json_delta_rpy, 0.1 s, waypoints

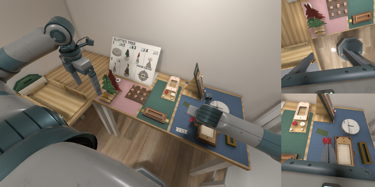R 578 -65 82, 57 0 -82, 1 -100 0, 2. L 325 461 262, 0 0 -100, 0 -100 0, 128. Base. Camera 121 43 669, 56 33 -76, 51 -86 0

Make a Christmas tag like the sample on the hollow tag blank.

{"right": {"position": {"x": -9.6, "y": -86.7, "z": 0.4}, "rotation": {"roll": 0.0, "pitch": 0.4, "yaw": 0.1}, "grip": 0.00}, "left": {"position": {"x": -0.1, "y": -0.8, "z": 0.1}, "rotation": {"roll": 0.1, "pitch": 0.0, "yaw": 0.0}}, "base": {"forward": -0.4, "left": 0.6, "turn_left": 0.0}}
